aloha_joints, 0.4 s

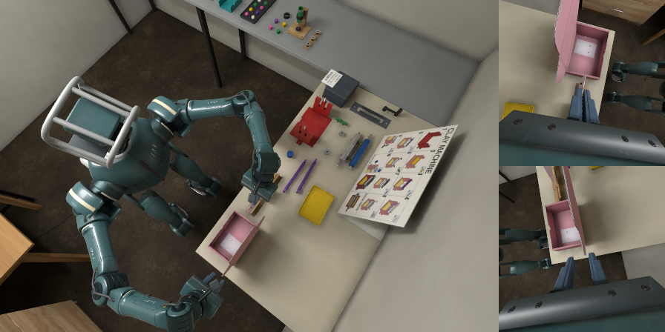R joints 101 27 -67 55 -74 104 -53, 571 -156 1052, -1 44 -90, 100 0 -1, 26. L joints 106 35 -80 76 -64 93 -43, 521 123 1041, 1 -41 -91, -100 1 -1, 3. Torso joints 265. Base. Camera 664 -12 1949, -24 24 -94, 81 58 -6
[1.852, 0.602, -1.400, 1.319, -1.119, 1.632, -0.752, 0.02, 1.755, 0.470, -1.170, 0.953, -1.298, 1.824, -0.933, 0.24, 0.265, 0.000, 0.000, 0.000]

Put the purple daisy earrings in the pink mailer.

[1.854, 0.703, -1.435, 1.716, -1.345, 1.317, -0.596, 0.00, 1.757, 0.469, -1.170, 0.950, -1.298, 1.825, -0.933, 0.24, 0.265, 0.000, 0.000, 0.000]
